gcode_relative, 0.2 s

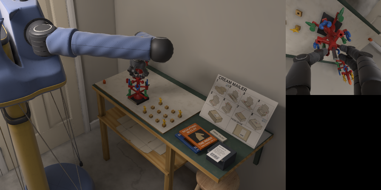R 669 -100 211, 22 34 -91, -58 80 16, 33, tips 0 -29 177, 15 27 178, -15 27 178. Base. Camera -224 -1682 1300, 42 71 -57, 86 -51 -1

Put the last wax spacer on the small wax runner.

G91 G1 X3.3 Y21.7 Z11.6 A0.0 B0.0 C0.0 S33.5
